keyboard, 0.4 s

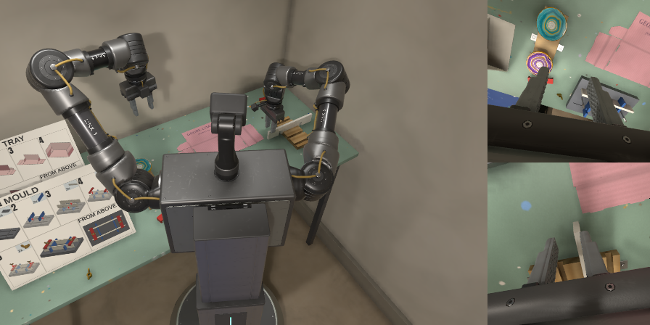R 156 1106 1191, -1 100 -1, -53 0 85, 30. L -323 856 1001, 0 100 0, 75 0 66, 50. Base. Camera 1197, 3 75 66, 100 -3 0

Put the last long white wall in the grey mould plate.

R> d21 f34 w23
